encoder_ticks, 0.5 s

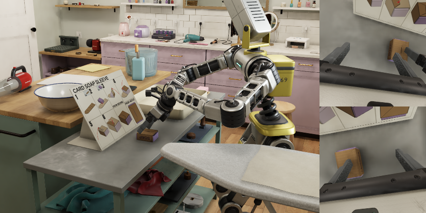R joints 68 6 -82 85 38 -99 -84, 506 -3 60, 45 -22 -86, -40 -92 2, 110. L joints 63 51 -69 107 -127 62 32, 543 179 109, 58 -23 -78, -41 -91 -3, 110. Torso joints 386. Base. Camera 537 1694 702, -3 -95 -32, -100 3 0
2823,2116,1117,3014,2480,918,1097,110,2770,2632,1261,3269,608,2751,2417,110,386,0,0,2048

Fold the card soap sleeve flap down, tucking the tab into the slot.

2903,2160,1049,3232,2492,794,1237,110,2761,2684,1281,3312,601,2717,2421,110,386,0,0,2048
